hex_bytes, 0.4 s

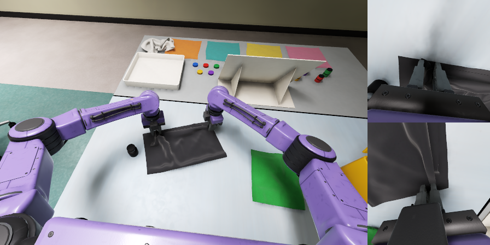R 134 665 449, -1 100 0, -22 0 97, 11. L -133 666 423, 0 100 0, 98 0 22, 23. Base. Head 6 54. Camera 683, 0 81 58, 100 0 0

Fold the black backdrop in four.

80482780280F7E97FFD268007AE8038008017FFA26800800800800800
